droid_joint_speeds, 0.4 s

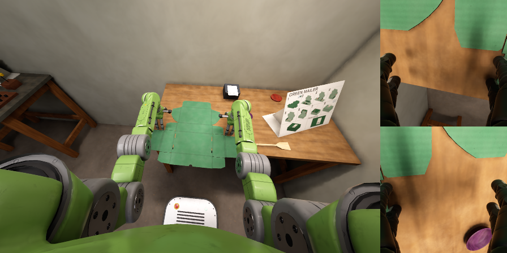R joints 2 6 55 32 27 -91 25, 643 -214 34, 29 0 -96, 96 0 29, 126, tips 18 -78 145, 18 74 147, -18 74 147, -18 -74 146. L joints 7 11 62 13 27 -85 17, 648 256 32, 25 -1 -97, -97 0 -25, 126, tips 18 76 146, 18 -74 147, -18 -74 147, -18 74 147. Torso joints 725. Base. Camera 104 7 760, 56 5 -83, 9 -100 0

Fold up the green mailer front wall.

[0.00, -0.01, 0.08, 0.00, 0.04, -0.11, 0.05, 0.12, 0.000, 0.037, 0.013, 0.000, -0.044, 0.012, 0.000, -0.044, 0.012, 0.000, 0.050, 0.014, -0.02, 0.02, 0.05, 0.00, 0.06, -0.12, -0.20, 0.00, 0.000, -0.002, -0.001, 0.000, 0.000, 0.000, 0.000, 0.000, 0.000, 0.000, 0.000, 0.000, 0.000, 0.000, 0.000, 0.000]
